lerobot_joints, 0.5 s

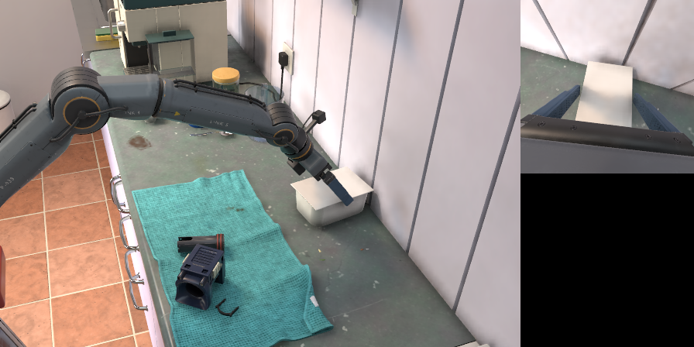R joints 2 43 69 13 33 -19, 943 -1 81, 59 10 -80, 15 -99 -1, 128. Torso joints 565. Camera 373 -1048 943, 28 77 -58, 94 -33 1
{"j1.pos": 2.2, "j2.pos": 42.9, "j3.pos": 68.9, "j4.pos": 12.6, "j5.pos": 32.9, "j6.pos": -19.1, "grip.pos": 100, "t1.pos": 564.6}

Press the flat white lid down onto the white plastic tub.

{"j1.pos": 2.1, "j2.pos": 41.7, "j3.pos": 68.1, "j4.pos": 11.9, "j5.pos": 34.6, "j6.pos": -18.3, "grip.pos": 100, "t1.pos": 564.6}
